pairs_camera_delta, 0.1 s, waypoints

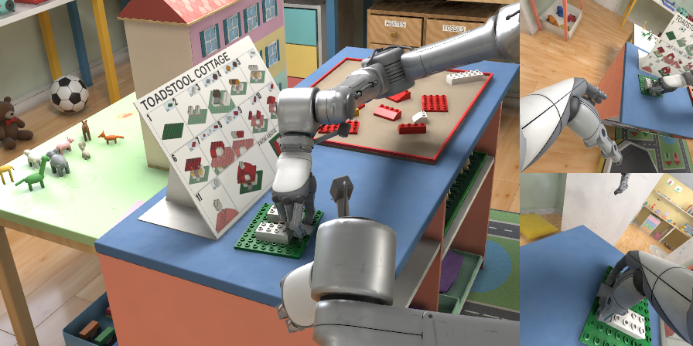R 86 107 1269, 18 89 42, -37 46 -81, 15, tips 16 29 121, 18 71 123, 7 48 67, -11 47 60. L 105 145 854, 53 16 84, 81 -40 -43, 104, tips 9 10 133, 25 -112 135, 6 -113 135, -11 -113 131. Base. Camera 716, -7 -88 -48

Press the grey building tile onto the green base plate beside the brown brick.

R: position x=+0 y=-2 z=-1 rotation rx=+0.3 ry=-0.3 rz=+0.0 grip=+8 thumb thumb_x=-1 thumb_y=-6 thumb_z=+0 index index_x=-1 index_y=+7 index_z=+0 middle middle_x=+0 middle_y=+0 middle_z=+2 ring ring_x=+0 ring_y=-1 ring_z=+2 | L: position x=+1 y=-1 z=+0 | base forward=+0 left=+0 turn_left=+0.0
